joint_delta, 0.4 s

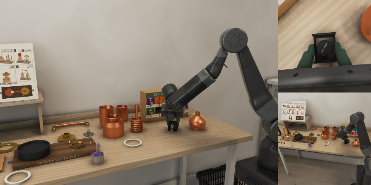R joints -53 38 95 -37 56 118, 474 282 38, 38 -33 -86, -65 -76 0, 42. Torso joints 312. Base. Camera -594 974 506, 88 -41 -23, -42 -91 0

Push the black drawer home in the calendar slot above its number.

R475476485522543490493 B500500500
